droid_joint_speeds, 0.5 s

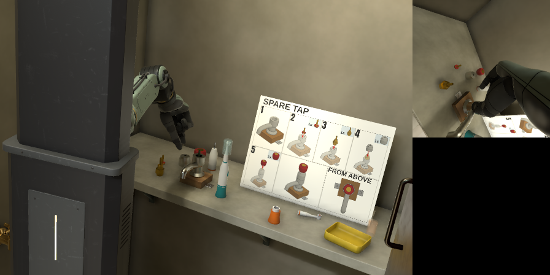R joints -1 -14 116 -18 -66 -13, 478 -60 128, -1 -42 -91, 99 12 -7, 25, tips 20 25 149, 20 87 150, 8 52 90, -13 48 80. Torso joints 828. Camera -1039 -495 758, 91 21 -36, 27 -96 11

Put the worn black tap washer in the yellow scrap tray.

[-0.25, 0.11, -0.22, -0.81, -0.18, 0.68, 0.78, 0.000, 0.000, 0.000, 0.000, 0.000, 0.000, 0.000, 0.000, 0.000, 0.000, 0.000, 0.000, 0.000]
